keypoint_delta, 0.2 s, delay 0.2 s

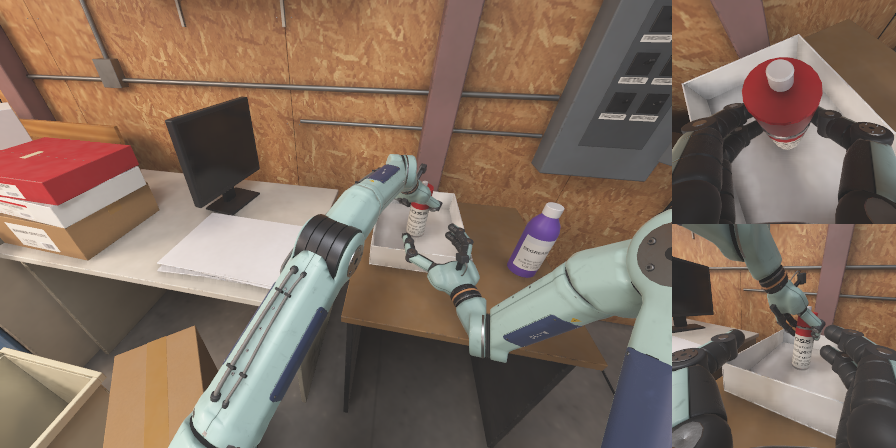R 255 463 580, -15 -10 98, 99 -2 15, 104, tips 0 -64 176, 15 63 178, -15 63 178. L 292 502 814, 45 69 56, 78 0 -63, 59, tips 0 43 176, 15 -37 178, -15 -39 178. Camera 637, 0 59 81, 100 0 0

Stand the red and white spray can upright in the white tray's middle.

R500500500496501500505500502t500500500i500501500m500500500 L501503500505500495493500505t500505500i500494500m500494500
